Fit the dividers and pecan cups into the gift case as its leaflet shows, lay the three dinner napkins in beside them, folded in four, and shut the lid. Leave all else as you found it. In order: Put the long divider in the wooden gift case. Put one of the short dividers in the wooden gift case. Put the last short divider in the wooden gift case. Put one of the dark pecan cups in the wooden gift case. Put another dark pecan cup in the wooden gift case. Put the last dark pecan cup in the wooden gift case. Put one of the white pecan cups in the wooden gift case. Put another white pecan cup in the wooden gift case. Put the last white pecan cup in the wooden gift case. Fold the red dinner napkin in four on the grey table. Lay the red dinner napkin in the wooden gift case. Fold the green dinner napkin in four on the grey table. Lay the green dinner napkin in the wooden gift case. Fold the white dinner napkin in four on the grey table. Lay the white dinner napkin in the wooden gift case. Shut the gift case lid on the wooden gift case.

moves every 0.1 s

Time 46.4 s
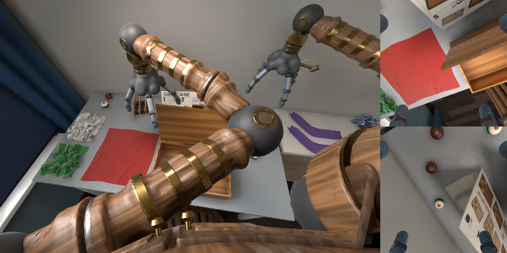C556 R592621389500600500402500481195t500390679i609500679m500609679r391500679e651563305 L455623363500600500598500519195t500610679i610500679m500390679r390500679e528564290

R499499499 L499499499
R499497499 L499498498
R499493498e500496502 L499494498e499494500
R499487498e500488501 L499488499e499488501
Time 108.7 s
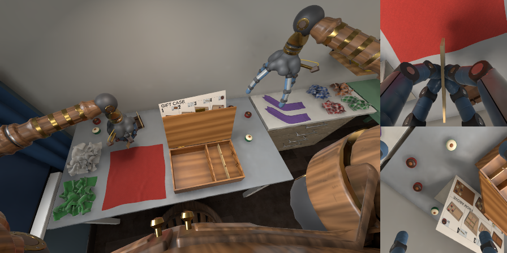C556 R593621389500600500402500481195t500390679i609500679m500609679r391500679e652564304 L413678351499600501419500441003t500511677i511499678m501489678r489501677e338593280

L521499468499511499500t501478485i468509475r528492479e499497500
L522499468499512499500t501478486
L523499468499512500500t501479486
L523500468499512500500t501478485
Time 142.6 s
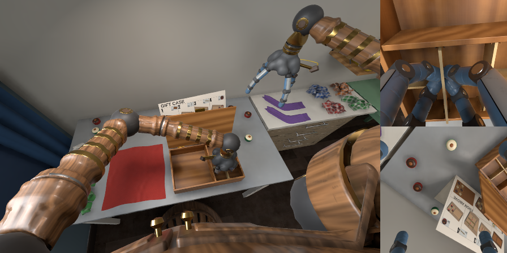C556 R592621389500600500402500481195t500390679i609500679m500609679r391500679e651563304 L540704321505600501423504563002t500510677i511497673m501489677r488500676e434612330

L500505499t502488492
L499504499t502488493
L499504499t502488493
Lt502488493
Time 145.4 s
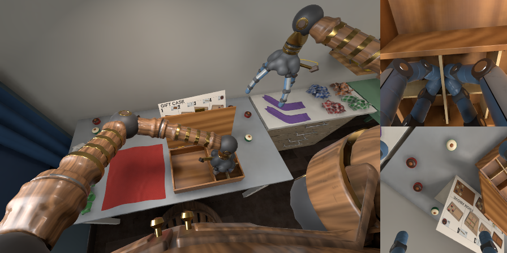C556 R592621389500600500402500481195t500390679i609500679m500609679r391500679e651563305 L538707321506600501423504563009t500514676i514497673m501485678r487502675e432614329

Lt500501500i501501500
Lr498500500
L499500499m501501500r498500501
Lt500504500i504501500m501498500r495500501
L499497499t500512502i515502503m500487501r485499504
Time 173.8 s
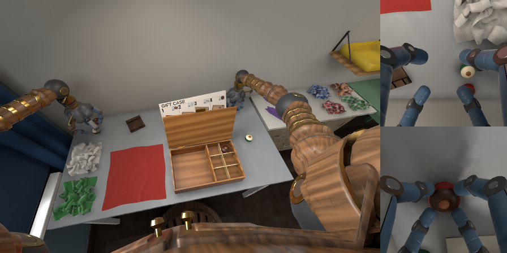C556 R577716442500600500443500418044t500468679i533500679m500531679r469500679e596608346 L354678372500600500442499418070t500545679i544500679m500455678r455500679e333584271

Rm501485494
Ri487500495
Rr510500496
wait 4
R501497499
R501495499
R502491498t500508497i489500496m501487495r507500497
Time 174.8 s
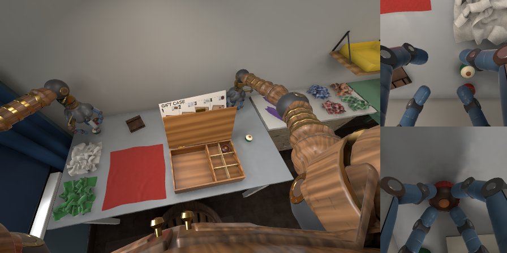C556 R577715442500600500443500418033t500474677i528500677m500526677r473499677e596607346 L354678372500600500442500418070t500545679i544500679m500455678r455500679e333584271

R502488498t500501500i495500498m500494498r503501499
R503481499r503501499
R504477499t500502500i497500499m500497499r503500499
R504473497t500497502i505500503m500505503r495500503
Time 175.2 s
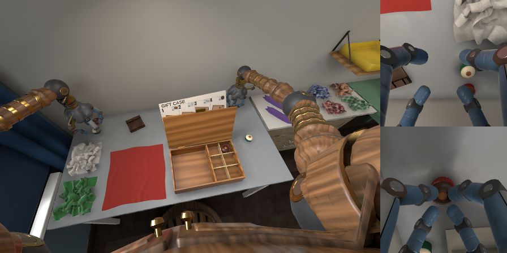C556 R578708442500600501443501418024t500476677i523500675m500520675r477500675e601604344 L354678371500600500442499418070t500545679i544500679m500455678r455500679e333584271

R505472494t500500503i502500504m500502504r498500504
R507477486t500501502e519489494
R508484477t500504500i497500501m500497501r503500501
R507491481t500506500i495500500m500495500r506500500
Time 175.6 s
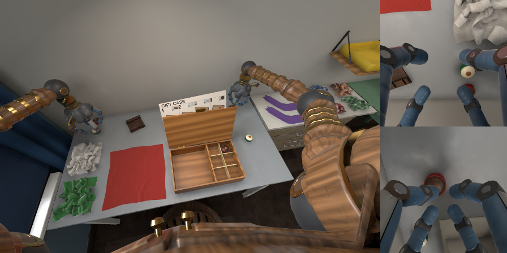C556 R581698437501600501443501418025t500477679i525500679m500522679r475500679e613600339 L354678371500600500442500418070t500545679i544500679m500455678r455500679e333584271

Rt500505500i494500500m500494500r506500500
Rt500505500i494500500m500494500r506500500
R500499499500500500500t500505500i494500500m500494500r506500500
R500499499t500498500i501500500m500504500r499500500
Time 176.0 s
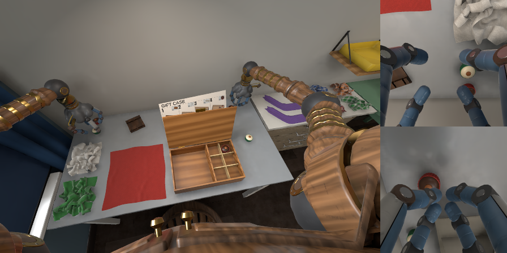C556 R582697435500600501443501418012t500484679i518500679m500515680r482500680e615600338 L354678372500600500442499418070t500545679i544500679m500455678r455500679e333584271

Rt500491500i508500499m500511499r492500499
R500500500t500485500i514500500m500517500r486500500
R499502501t500483500i517500500m500518500r482500500
R497504503t500483500i518500500m500519500r481500500
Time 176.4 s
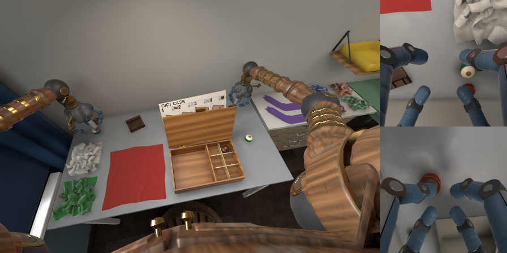C556 R581698436500600501443501418041t500469679i530500679m500530679r470500679e614600339 L354678372500600500442499418070t500545679i544500679m500455678r455500679e332584272

R497506505t500486500i515500500m500515500r485500500
R497507506t500492500
R496508506500500500500
R496508507
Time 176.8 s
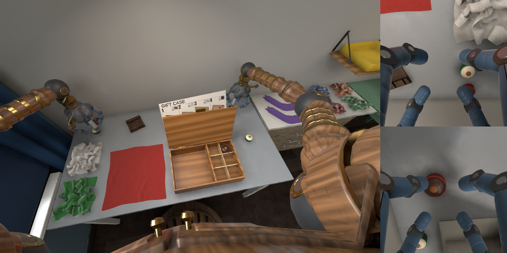C556 R580702438500600500443500418069t500455679i544500679m500544679r456500679e609602341 L354678372500600500442499418070t500545679i544500679m500455678r455500679e333584271

R497508507
R497507506500500500500
R497506504
R498505503
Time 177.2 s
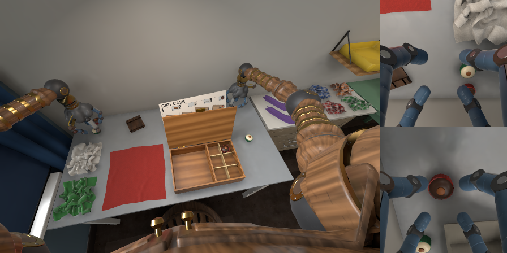C556 R578705442500600500443500418070t500455679i544500679m500545679r456500679e602603344 L354678372500600500442499418070t500545679i544500679m500455678r455500679e333584271

R499503502
R499501501
hold
hold
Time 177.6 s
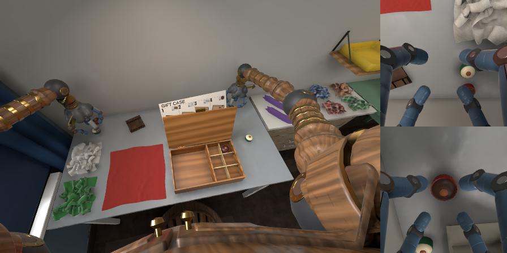C556 R578707443500600500443500418070t500455679i544500679m500545679r456500679e600604345 L354678372500600500442499418070t500545679i544500679m500455678r455500679e333584271

R501501499
R501503499
R500506498
R499510498
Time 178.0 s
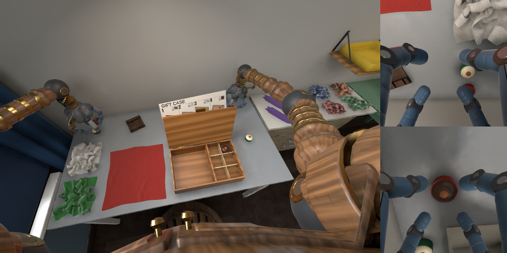C556 R578708443500600500443500418070t500455679i544500679m500545679r456500679e599604345 L354678372500600500442499418070t500545679i544500679m500455678r455500679e333584271

R499513498
R500514499
R501514498
R500512498
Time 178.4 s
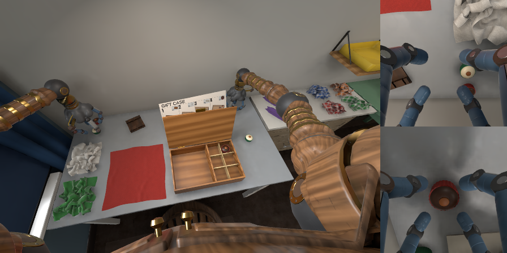C556 R578715443500600500443500418070t500455679i544500679m500545679r456500679e595608346 L354678372500600500442499418070t500545679i544500679m500455678r455500679e333584271

R500507499
R500504498
hold
hold
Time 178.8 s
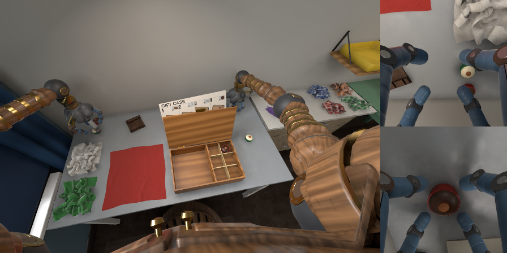C556 R578718443500600500443500418070t500455679i544500679m500545679r456500679e594609346 L354678371500600500442499418070t500545679i544500679m500455678r455500679e333584271

R501499499
hold
hold
Rt500503500i497500500m500497500r503500500
Rt500505500i495500500m500495500r505500500
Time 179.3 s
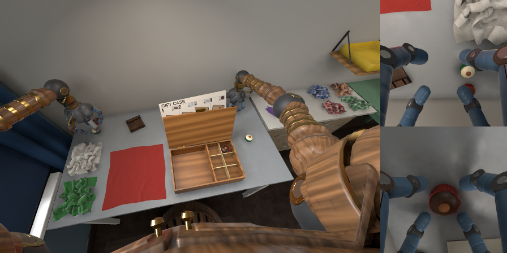C556 R578718443500600500443500418069t500456679i544500679m500544679r456500679e593609346 L354678372500600500442499418070t500545679i544500679m500455678r455500679e333584271

Rt500505500i495500500r505500500
Rt500505500i495500500m500495500r505500500
Rt500505500i495500500m500495500r505500500
Rt500505500i495500500m500495500r505500500
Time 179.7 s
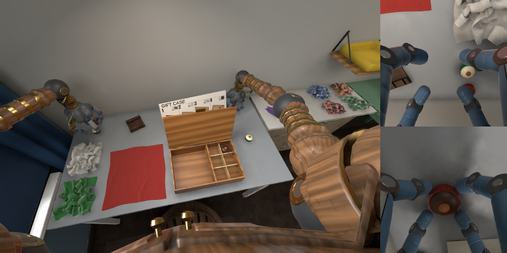C556 R578718443500600500443500418057t500462679i538500679m500539679r462500679e593609346 L354678372500600500442499418070t500545679i544500679m500455678r455500679e333584271

Rt500505500i495500500m500495500r505500500
Rt500505500i495500500m500495500r505500500
Rt500505500i495500500m500495500r505500500
Rt500501500i499500500m500499500r502500500
Rt500503498i495500497m500495497r505500497
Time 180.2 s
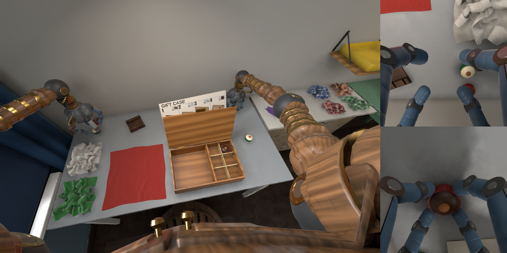C556 R578718443500600500443500418046t500468679i533500679m500534679r468500679e593609346 L354678372500600500442499418070t500545679i544500679m500455678r455500679e333584271

R500499498t500506496i490500495m500490495r509500495
Rt500509495i487500494m500487494r512500494
Rt500508496m500488495
Rt500508497
hold
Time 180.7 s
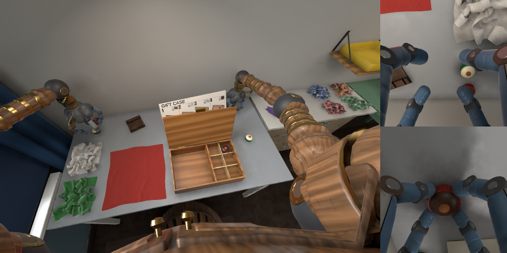C556 R578718443500600500443500418044t500469678i532500678m500533678r468500678e594609346 L354678372500600500442499418070t500545679i544500679m500455678r455500679e333584271

hold
hold
R501497498
R501494498
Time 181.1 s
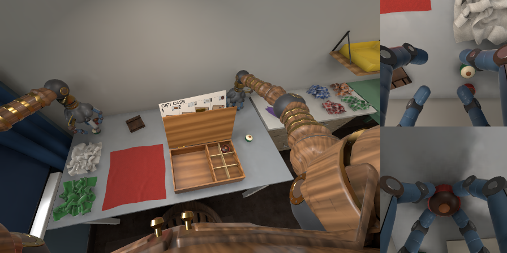C556 R578717443500600500443500418044t500469678i532500678m500533678r468500678e594609346 L354678371500600500442499418070t500545679i544500679m500455678r455500679e333584271

R502489499
R502485499e500491505
R503481499
R504477499
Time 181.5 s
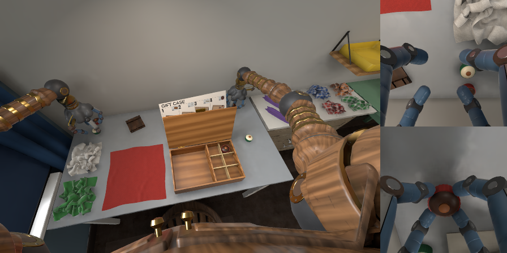C556 R579711443500600501443501418044t500469678i532500678m500533678r468500678e598606345 L354678371500600500442499418070t500545679i544500679m500455678r455500679e333584271

R504474497
R505472494
R507476485
R508483476e527493487
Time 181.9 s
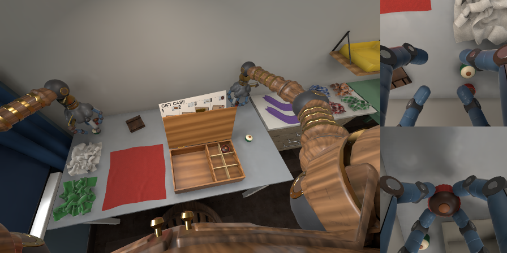C556 R581700438500600501443501418044t500469678i532500678m500533678r468500678e608602342 L354678371500600500442500418070t500545679i544500679m500455678r455500679e333584271

R509488469e529497482
R510491465e529500479
R509494463
R509494463
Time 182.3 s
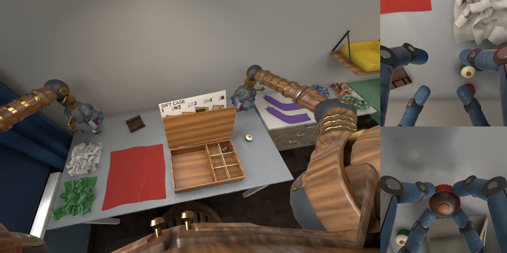C556 R585696424500600501443501418044t500469678i532500678m500533678r468500678e623600331 L354678372500600500442500418070t500545679i544500679m500455678r455500679e332584271

R509494463 L500499499
R510494464
R509493464e520499477
R509493463e519498478
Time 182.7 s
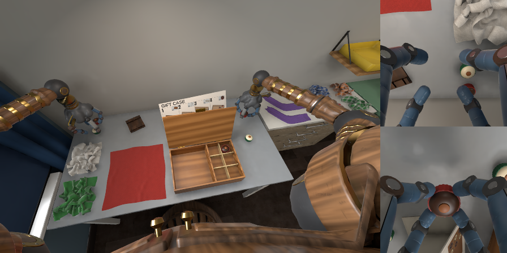C556 R588694410500600501443501418044t500469678i532500678m500533678r468500678e635601318 L354678372500600500442500418070t500545679i544500679m500455678r455500679e332584272

R510494463e518498477
R509494464
R509493464
R509493463
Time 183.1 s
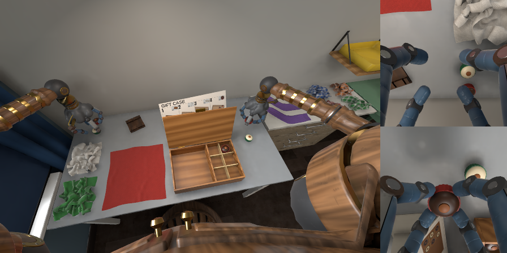C556 R593691392500600501443501418044t500469678i532500678m500533678r468500678e644600304 L354678372500600500442499418070t500545679i544500679m500455678r455500679e332585272

R509493463
R509494464
R507494464e512495476
R503495464
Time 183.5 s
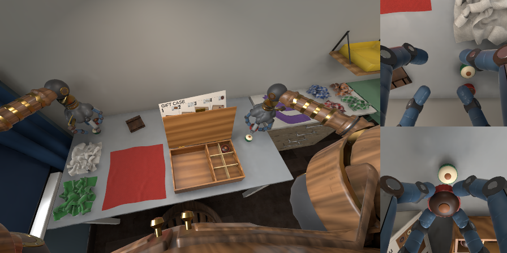C556 R596688376500600501443501418044t500469678i532500678m500533678r468500678e651599291 L354678372500600500442499418070t500545679i544500679m500455678r455500679e332585272

R498495464498500500500
R493497464498500499500
R490497464
R489497463499500499500
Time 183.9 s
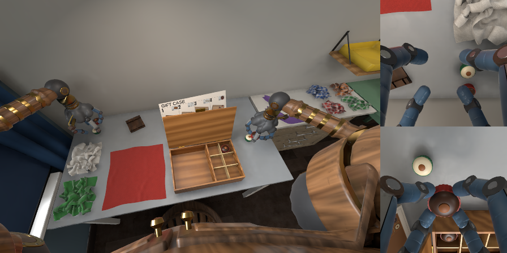C556 R593687360501600500443501418044t500469678i532500678m500533678r468500678e655599280 L354678372500600500442499418070t500545679i544500679m500455678r455500679e332585272

R490497463498500499500
R490498464
R489498464
R489498464499500499500
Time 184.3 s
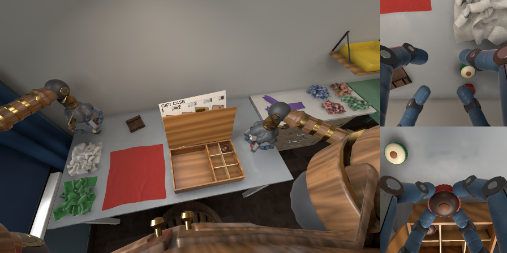C556 R588686344503600499443501418044t500469678i532500678m500533678r468500678e657599271 L354678372500600500442499418070t500545679i544500679m500455678r455500679e332585272

R489497465
R487498466498500499500
R482500470e503489508
R476501475e502489517
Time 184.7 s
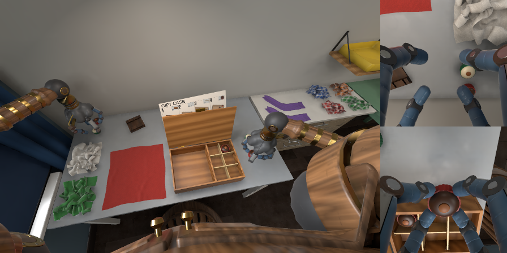C556 R581686331504600498443501418044t500469678i532500678m500533678r468500678e658597268 L354678372500600500442499418070t500545679i544500679m500455678r455500679e332585273

R472502478e496503516
R469502479e492515514
R468502479
R469503479
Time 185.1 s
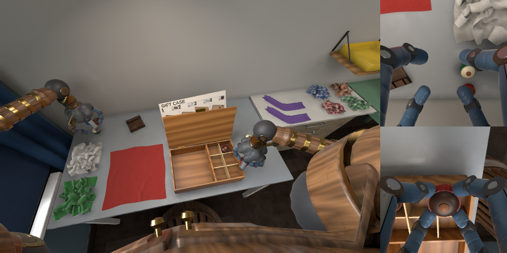C556 R569687323504600497443500418044t500469678i532500678m500533678r468500678e655601273 L354678372500600500442499418070t500545679i544500679m500455678r455500679e333585273

R472504482
R475506484
R482509488
R489512492e492515504
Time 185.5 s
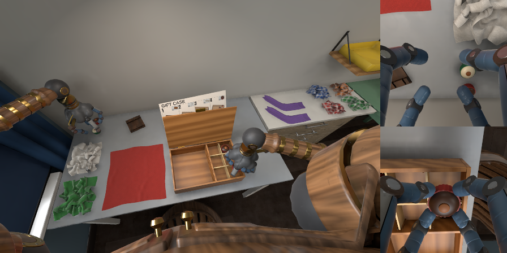C556 R558691316504600497443500418044t500469678i532500678m500533678r468500678e651609279 L354678372500600500442499418070t500545679i544500679m500455678r455500679e333585273

R495513496e494512500
R499512498
R500508498
R500505498
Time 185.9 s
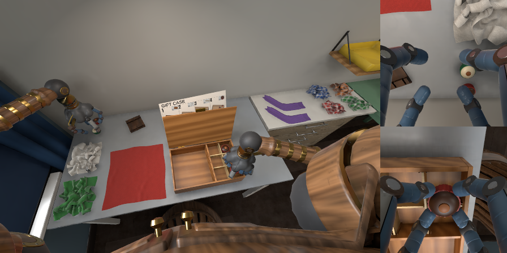C556 R557695315504600497443500418044t500469678i532500678m500533678r468500678e649612278 L354678372500600500442499418070t500545679i544500679m500455678r455500679e333585273

hold
hold
Rr510500496
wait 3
R501500500
hold
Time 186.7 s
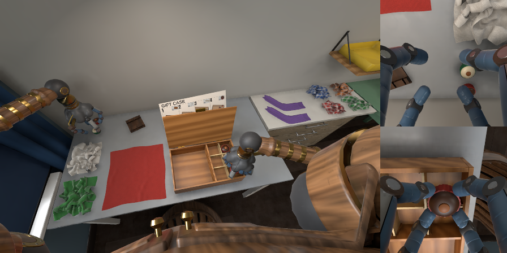C556 R557696315504600497443500418044t500469678i532500678m500533678r468500678e650612278 L354678372500600500442499418070t500545679i544500679m500455678r455500679e333585273

hold
hold
R501501499
R501502499
R500503499
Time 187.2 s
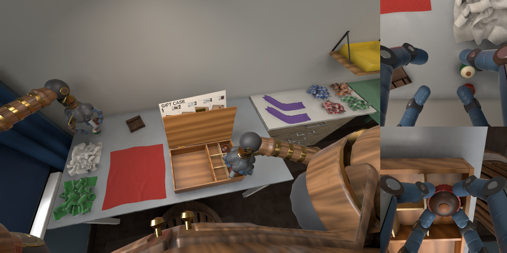C556 R557697315504600497443500418044t500469678i532500678m500533678r468500678e650612278 L354678372500600500442499418070t500545679i544500679m500455678r455500679e333585273

R500505498
R501507498
R501508499
R500508499
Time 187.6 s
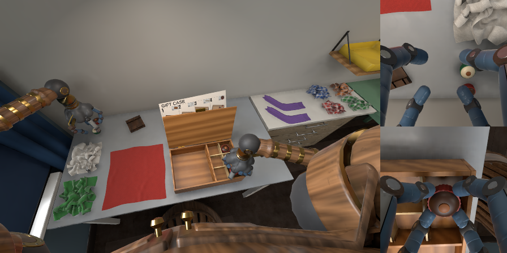C556 R557700315504600497443500418044t500469678i532500678m500533678r468500678e649613278 L354678372500600500442499418070t500545679i544500679m500455678r455500679e333585273

R500507499
R501507499
R501506499
R500504499
